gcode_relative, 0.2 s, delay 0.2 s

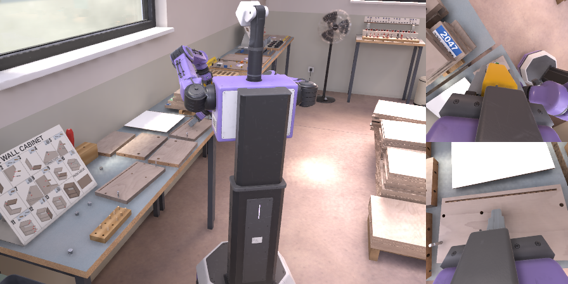R 557 219 836, 33 60 -73, 88 -47 1, 0. L 652 104 996, 9 -26 -96, -95 -31 0, 46. Base. Camera -1470 414 1663, 90 -14 -42, -15 -99 1

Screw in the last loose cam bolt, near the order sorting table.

T2 G91 G1 X-0.2 Y-0.5 Z-1.1 A0.0 B0.0 C0.0 S36.4
